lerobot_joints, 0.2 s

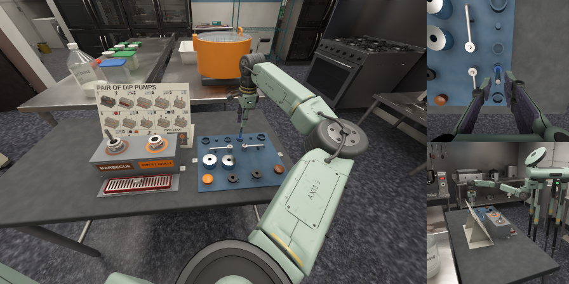R joints 32 102 -82 74 -81 101 -68, 820 67 924, 0 0 -100, 92 39 0, 26. Torso joints 601. Base. Camera 235 25 1335, 69 22 -69, 30 -95 0
{"j1.pos": 31.6, "j2.pos": 101.5, "j3.pos": -81.8, "j4.pos": 74.5, "j5.pos": -81.1, "j6.pos": 100.8, "j7.pos": -68.5, "grip.pos": 22, "t1.pos": 600.7, "forward.pos": 0.0, "left.pos": 0.0, "turn_left.pos": 0.0}

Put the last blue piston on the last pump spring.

{"j1.pos": 32.4, "j2.pos": 99.6, "j3.pos": -83.1, "j4.pos": 76.3, "j5.pos": -82.3, "j6.pos": 98.8, "j7.pos": -67.9, "grip.pos": 22, "t1.pos": 600.7, "forward.pos": 0.0, "left.pos": 0.0, "turn_left.pos": 0.0}
